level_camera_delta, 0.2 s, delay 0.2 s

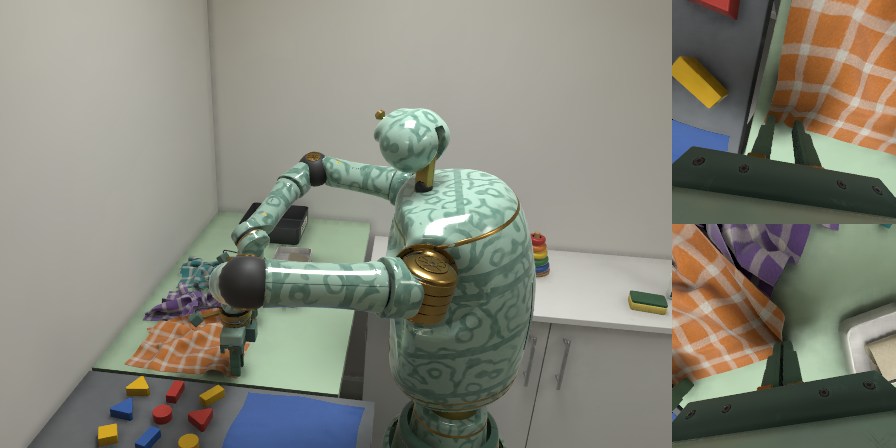R -187 828 1305, 0 100 0, 24 0 97, 2. L -196 843 1106, 0 100 1, 5 -1 100, 25. Base. Camera 857, 1 40 91, 100 -3 0

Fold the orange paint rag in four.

R500500500500500500498 L501503505500500500489 B500500500
